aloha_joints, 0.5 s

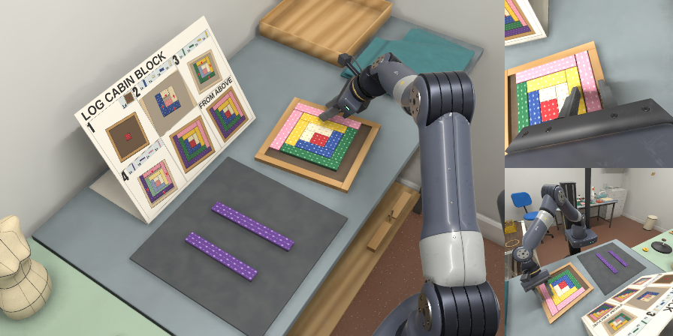R joints 46 56 60 -137 -52 -83, 591 -379 32, 59 15 -79, 24 -97 0, 37. Torso joints 398. Base. Camera 9 586 1083, 43 -49 -75, -76 -64 -2
[0.802, 0.970, 1.053, -2.399, -0.900, -1.453, 0.34, 0.398, 0.000, 0.000, 0.000]

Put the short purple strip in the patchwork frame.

[0.771, 0.879, 1.185, -2.365, -0.831, -1.438, 0.34, 0.398, 0.000, 0.000, 0.000]
